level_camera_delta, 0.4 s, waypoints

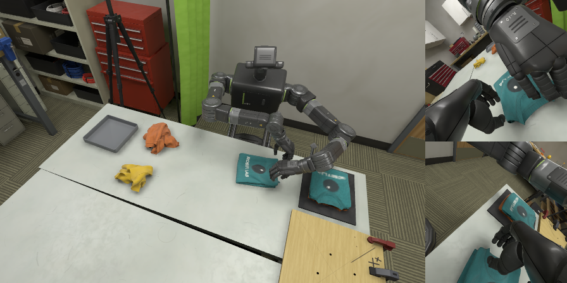R 362 936 793, -17 99 4, 95 17 -25, 28, tips 15 25 124, 21 68 125, 4 68 125, -12 69 122, -28 71 109. L 329 936 665, -18 98 5, 95 19 -24, 29, tips 15 -25 124, 21 -68 125, 4 -68 126, -13 -69 122, -27 -71 109. Base. Camera 1026, 2 73 68, 100 -2 0

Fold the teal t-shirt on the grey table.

R501499500500500499501t500500500i500500500m500500500r499499500l500500500 L500500500499500499499t500500500i500499500m500500500r500500501l499500501 B500500500
